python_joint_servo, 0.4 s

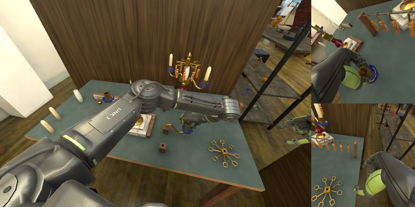R joints 60 72 -51 101 90 -55 34, 519 -303 201, 0 50 -87, 100 0 0, 34, tips 15 13 124, 16 80 126, 6 43 74, -10 40 66, -21 39 59. L joints 87 -2 -101 68 70 -114 145, 507 30 89, -1 7 -100, -23 -97 -6, 24, tips 16 -27 125, 24 -66 126, 6 -66 126, -10 -40 66, -22 -39 59. Torso joints 347. Base. Head 24 42. Camera 99 31 573, 68 30 -67, 41 -91 0
right.servo_j([1.045, 1.258, -0.895, 1.766, 1.568, -0.968, 0.600])
right.gripper.move(0.034)
right.move_thumb(0.015, 0.013, 0.124)
right.move_index(0.016, 0.080, 0.126)
right.move_middle(0.006, 0.043, 0.074)
right.move_ring(-0.010, 0.040, 0.066)
right.move_little(-0.021, 0.039, 0.059)
left.servo_j([1.519, -0.041, -1.763, 1.194, 1.222, -1.981, 2.523])
left.gripper.move(0.024)
left.move_thumb(0.016, -0.027, 0.125)
left.move_index(0.024, -0.066, 0.126)
left.move_middle(0.006, -0.066, 0.126)
left.move_ring(-0.010, -0.040, 0.066)
left.move_little(-0.022, -0.039, 0.059)
torso.move(0.347)
base.move(0.000, 0.000, 0.000)
head.move(0.418, 0.731)

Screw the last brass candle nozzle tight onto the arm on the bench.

right.move_ring(-0.010, 0.041, 0.066)
left.servo_j([1.627, 0.140, -1.878, 1.591, 1.071, -1.664, 2.106])
left.gripper.move(0.006)
left.move_thumb(0.016, -0.041, 0.121)
left.move_index(0.023, -0.058, 0.123)
left.move_middle(0.006, -0.058, 0.123)
left.move_ring(-0.010, -0.040, 0.063)
left.move_little(-0.021, -0.039, 0.057)
